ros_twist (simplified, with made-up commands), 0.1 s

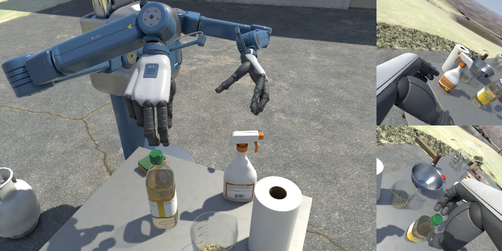R 551 -686 326, 1 0 -100, 28 -96 1, 56, tips 21 28 176, 33 105 178, 9 105 178, -14 57 94, -30 55 85. L 622 -298 235, -32 -80 -52, -94 32 8, 136, tips 22 14 176, 30 -147 177, 6 -147 178, -18 -148 173, -40 -146 147. Camera 907 -1208 781, -39 72 -58, 89 44 -5

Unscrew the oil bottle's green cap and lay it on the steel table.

right_twist: {linear: {x: -0.013, y: -0.043, z: -0.006}, angular: {x: -0.05, y: 0.03, z: -0.73}}
right_gripper: {position: 0.058}
right_thumb: {thumb_x: 0.000, thumb_y: 0.000, thumb_z: 0.000}
right_index: {index_x: 0.000, index_y: 0.000, index_z: 0.000}
right_middle: {middle_x: 0.000, middle_y: 0.000, middle_z: 0.000}
right_ring: {ring_x: 0.000, ring_y: 0.000, ring_z: 0.000}
right_little: {little_x: 0.000, little_y: 0.000, little_z: 0.000}
left_twist: {linear: {x: -0.026, y: -0.090, z: -0.061}, angular: {x: -0.57, y: 0.17, z: -0.14}}
left_gripper: {position: 0.136}
left_thumb: {thumb_x: 0.000, thumb_y: 0.000, thumb_z: 0.000}
left_index: {index_x: 0.000, index_y: 0.000, index_z: 0.000}
left_middle: {middle_x: 0.000, middle_y: 0.000, middle_z: 0.000}
left_ring: {ring_x: 0.000, ring_y: 0.000, ring_z: 0.000}
left_little: {little_x: 0.000, little_y: 0.000, little_z: 0.000}
